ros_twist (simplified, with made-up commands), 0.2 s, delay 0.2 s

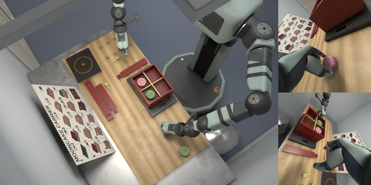R 441 -221 176, 0 0 -100, 62 78 0, 36, tips 12 6 104, 13 73 105, 5 36 62, -9 34 55. L 547 196 36, 0 1 -100, -50 86 0, 28, tips 13 -12 104, 13 -67 105, 5 -37 58, -8 -34 52. Base. Camera 806 310 1351, -21 -26 -94, -72 69 -3

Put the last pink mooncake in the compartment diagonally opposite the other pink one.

right_twist: {linear: {x: 0.000, y: 0.000, z: 0.000}, angular: {x: 0.00, y: 0.00, z: 0.00}}
right_gripper: {position: 0.036}
right_thumb: {thumb_x: 0.000, thumb_y: 0.000, thumb_z: 0.000}
right_index: {index_x: 0.000, index_y: 0.000, index_z: 0.000}
right_middle: {middle_x: 0.000, middle_y: 0.000, middle_z: 0.000}
right_ring: {ring_x: 0.000, ring_y: 0.000, ring_z: 0.000}
left_twist: {linear: {x: -0.003, y: -0.002, z: 0.056}, angular: {x: 0.00, y: 0.00, z: 0.00}}
left_gripper: {position: 0.012}
left_thumb: {thumb_x: 0.000, thumb_y: 0.000, thumb_z: 0.000}
left_index: {index_x: 0.000, index_y: 0.000, index_z: 0.000}
left_middle: {middle_x: 0.000, middle_y: 0.000, middle_z: 0.000}
left_ring: {ring_x: 0.000, ring_y: 0.000, ring_z: 0.000}
cmd_vel: {linear: {x: 0.000, y: 0.000}, angular: {z: 0.00}}
